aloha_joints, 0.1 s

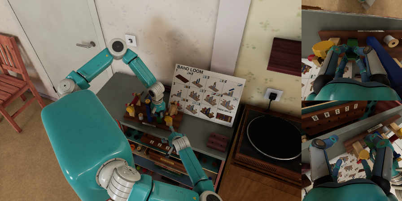R joints 49 51 -66 119 57 -42 7, 407 -62 92, 25 67 -70, 23 66 72, 83, tips 0 -48 123, 49 0 123, 0 48 123, -48 0 123. L joints 106 34 -115 101 -77 51 -113, 434 104 103, 3 0 -100, -98 18 -3, 5, tips 0 9 122, 10 0 122, 0 -10 122, -10 0 121. Torso joints 448. Base. Camera -11 -630 1125, 33 61 -72, 83 -55 -8
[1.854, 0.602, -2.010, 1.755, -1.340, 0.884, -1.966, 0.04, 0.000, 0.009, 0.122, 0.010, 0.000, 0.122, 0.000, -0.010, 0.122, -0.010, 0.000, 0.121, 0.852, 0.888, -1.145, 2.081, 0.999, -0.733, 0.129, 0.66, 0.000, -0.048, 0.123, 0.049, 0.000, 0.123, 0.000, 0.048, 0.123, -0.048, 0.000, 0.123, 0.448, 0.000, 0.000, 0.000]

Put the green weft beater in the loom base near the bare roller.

[1.853, 0.598, -2.010, 1.752, -1.341, 0.884, -1.964, 0.00, 0.000, -0.008, 0.111, -0.014, 0.000, 0.105, 0.000, 0.017, 0.102, 0.012, 0.000, 0.106, 0.852, 0.888, -1.145, 2.081, 0.999, -0.733, 0.129, 0.66, 0.000, -0.049, 0.123, 0.049, 0.000, 0.123, 0.000, 0.048, 0.123, -0.048, 0.000, 0.123, 0.448, 0.000, 0.000, 0.000]
